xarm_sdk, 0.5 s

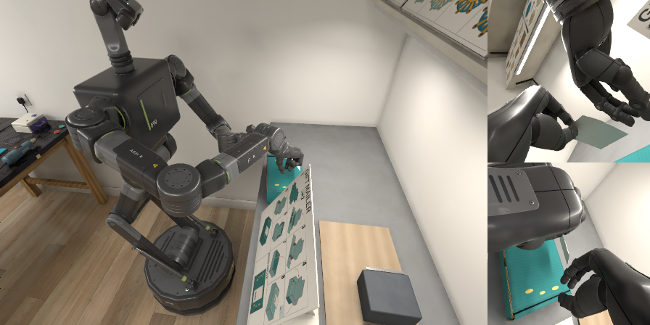R 520 32 992, 1 -2 -100, 55 84 -1, 12, tips 15 33 124, 23 60 125, 6 60 125, -10 40 66, -22 39 60. L 500 123 1029, 67 42 -62, -61 -16 -78, 0, tips 16 -40 124, 17 -51 126, 6 -45 63, -10 -43 56, -22 -41 51. Base. Camera 589 -672 1606, -24 73 -64, 96 27 -4
right.set_servo_cartesian([519.5, 31.6, 991.7, -179.6, 1.2, 146.9])
right.set_gripper_position(109)
right.move_thumb(15.1, 33.1, 124.3)
right.move_index(23.3, 60.3, 125.1)
right.move_middle(6.2, 60.5, 125.0)
right.move_ring(-10.2, 40.2, 66.0)
right.move_little(-21.5, 39.1, 60.0)
left.set_servo_cartesian([500.1, 122.6, 1028.8, -128.4, 8.3, -64.7])
left.set_gripper_position(0)
left.move_thumb(15.6, -40.0, 124.0)
left.move_index(16.7, -51.3, 125.6)
left.move_middle(6.5, -44.7, 63.3)
left.move_ring(-9.8, -42.9, 56.0)
left.move_little(-21.9, -41.3, 51.2)
base.move(0.0, 0.0, 0.0)

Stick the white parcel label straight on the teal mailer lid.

right.set_servo_cartesian([538.4, 50.2, 968.3, -180.1, 0.2, 152.0])
right.set_gripper_position(108)
right.move_thumb(15.5, 33.3, 123.9)
right.move_index(23.3, 60.5, 125.1)
right.move_middle(6.2, 60.6, 124.9)
right.move_ring(-10.2, 40.2, 66.1)
right.move_little(-21.2, 39.1, 60.1)
left.set_servo_cartesian([494.8, 124.7, 976.4, -124.7, 7.6, -59.0])
left.move_thumb(17.5, -43.6, 123.1)
left.move_index(17.0, -46.9, 124.4)
left.move_middle(6.5, -44.7, 66.3)
left.move_ring(-9.7, -41.3, 58.9)
left.move_little(-21.5, -40.2, 53.6)
base.move(-0.2, 0.0, 0.0)
